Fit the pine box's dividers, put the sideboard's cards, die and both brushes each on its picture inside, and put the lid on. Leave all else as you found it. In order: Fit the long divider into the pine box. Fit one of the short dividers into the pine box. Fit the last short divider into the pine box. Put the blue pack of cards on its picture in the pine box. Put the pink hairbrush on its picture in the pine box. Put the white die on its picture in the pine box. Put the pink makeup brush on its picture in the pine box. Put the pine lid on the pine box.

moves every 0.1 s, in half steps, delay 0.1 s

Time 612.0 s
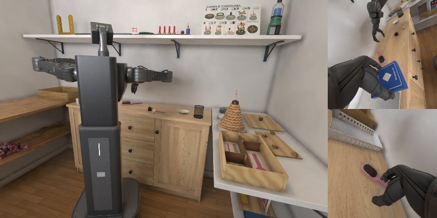C515 R427568643500600499452501588049t513510605i518570606m503573605r490572602l477572592e504521582 L338549618500600500411500455043t513498605i513422606m505463553r492464547l482465543e283507543

R485572645t500499500i500499500m500498500r500498500
R485570634m500499500
R488568614
R493562579
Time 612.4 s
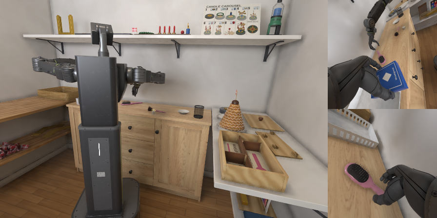C515 R425580665500600498452502588044t513512605i518568606m503569605r490570602l477571592e490526590 L338549618500600500411500455043t513498605i513422606m505463553r492464547l482465543e283507543

R497554545
R500536520
hold
hold
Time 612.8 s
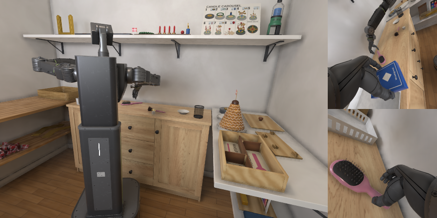C515 R424587673500600499452501588047t513510605i518569606m503569605r490570602l477571592e480531594 L338549618501600500411500455043t513498605i513422606m505463553r492464547l482465543e283507543

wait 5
R503498497
hold
hold
R500508497
R499520499500502500500
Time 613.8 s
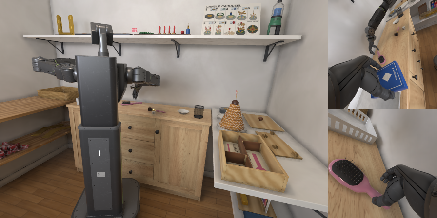C515 R424588674500600500452500588047t513510605i518569606m503569605r490570602l477571592e480532594 L338549618501600500411500455043t513498605i513422606m505463553r492464547l482465543e283507543

R497534500500504500500
R496542501
R497544500e476518501
R499544499
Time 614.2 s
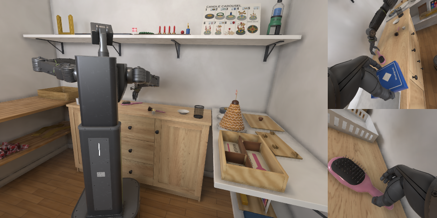C515 R424592674500600500453500588047t513510605i518569606m503569605r490570602l477571592e478534594 L338549618501600500411500455043t513498605i513422606m505463553r492464547l482465543e283507543

R500540497
R501534496
R500522497
hold
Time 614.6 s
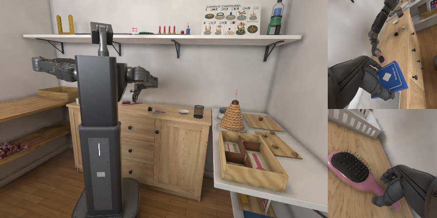C515 R423599674500600500454500589047t513510605i518569606m503569605r490570602l477571592e476537593 L338549618501600500411500455043t513498605i513422606m505463553r492464547l482465543e283507543

hold
Rt500503500i500497500m500497500r500497500l500498500
R503498497t500505500i500495500m500495500r500495500l500496500
Rt500505500m500495500r500495500l500496500
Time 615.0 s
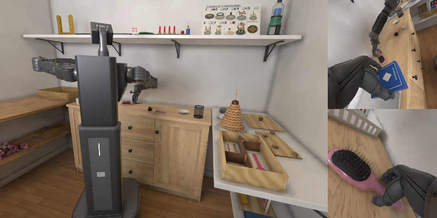C515 R423601674500600500454500589046t513510605i518569606m503568605r490569602l477571592e475538593 L338549618501600500411500455043t513498605i513422606m505463553r492464547l482465543e283507543

Rt500505500i500495500m500495500r500495500l500496500
Rt500504500i500494500m500495500r500495500l500496500
Rt500504500i500494500m500495500r500495500l500496500
Rt500504500i500494500m500495500r500495500l500496500
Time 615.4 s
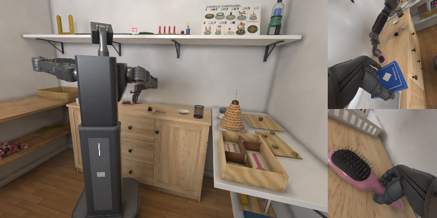C515 R423601674500600500454500589033t513516605i518562606m503562605r490562602l477565592e475538593 L338549618501600500411500455043t513498605i513422606m505463553r492464547l482465543e283507543

Rt500505500i500494500m500495500r500495500l500496500
Rt500505500i500494500m500495500r500495500l500495500
Rt500505500i500494500m500495500r500495500l500495500 Lt499487500
Rt499500500i500498500m500495500r500495500l500495500
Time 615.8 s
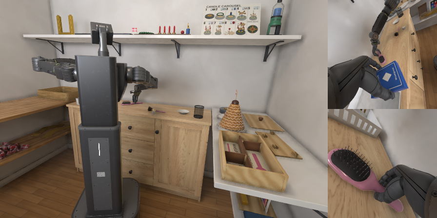C515 R423601674500600500454500589022t513521605i518555606m503556605r490556602l477560592e475538593 L338549618501600500411500455043t513498605i513422606m505463553r492464547l482465543e283507543

Rt500505499i500497499m500500499r500493500l500493500
Rt501513497i500494498m500499499r500498499l500493500
Rt501520494i500491497m500498499r500498499
Rt501521494i499490497m500496499r500497499
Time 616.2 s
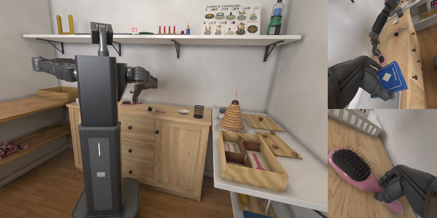C515 R423601674500600500454500589020t513520605i518553606m503554605r489552603l477552592e475537593 L338549618501600500411500455043t512498605i513422606m505463553r492464547l482465543e283507543

Ri499489496m500495498r500497499l500498500
hold
Ri500488496
Rt500519494
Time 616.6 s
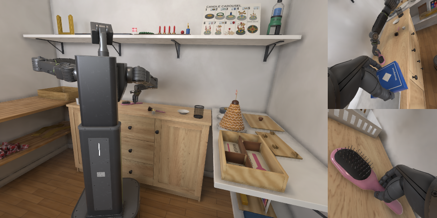C515 R423601674500600500454500589018t514522605i517553606m503553605r489552602l477549592e475537593 L338549618501600500411500455043t512498605i513422606m505463553r492464547l482465543e283507543

hold
hold
R500486497
R500468497 Lt501487500
